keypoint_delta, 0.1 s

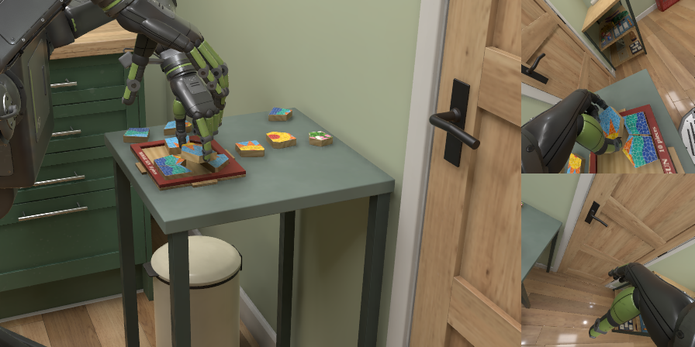R -110 335 984, 0 100 0, 99 0 11, 96, tips 15 -12 123, 21 106 124, 4 106 125, -13 107 122, -28 104 102. L -118 573 1375, 0 100 0, -65 -1 76, 40, tips 15 -10 125, 15 -86 126, 7 -44 68, -10 -41 60, -21 -41 55. Base. Camera 635, 1 41 91, 100 -2 0

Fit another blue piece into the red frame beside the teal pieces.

R500500500 L500503512520501494482501503t500496500i500503500m500500500r500500500l501501500 B500500500
